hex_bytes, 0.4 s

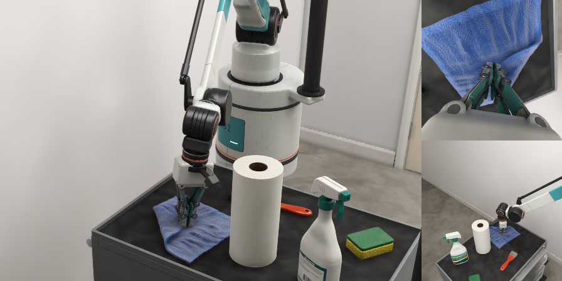R -40 942 1464, -13 99 -4, -93 -14 -33, 4. Camera 1927, 1 45 89, 100 -2 0

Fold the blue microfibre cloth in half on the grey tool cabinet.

7FB82580E800800800FFF
